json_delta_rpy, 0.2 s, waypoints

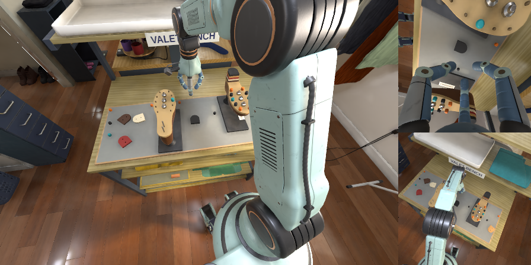R 516 4 229, 1 0 -100, 92 -40 1, 37, tips 0 -27 147, 22 13 147, -23 13 147. Base. Camera 36 181 661, 49 -22 -84, -41 -91 0

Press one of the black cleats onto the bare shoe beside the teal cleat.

{"arm": {"position": {"x": -14.9, "y": -60.8, "z": 4.5}, "rotation": {"roll": -0.4, "pitch": 0.6, "yaw": 11.8}, "grip": 0.28, "thumb": {"thumb_x": 0.0, "thumb_y": -0.9, "thumb_z": 0.1}, "index": {"index_x": 1.9, "index_y": 0.9, "index_z": 0.2}, "middle": {"middle_x": -1.9, "middle_y": 1.0, "middle_z": 0.1}}, "base": {"forward": 0.1, "left": 0.3, "turn_left": 0.0}}
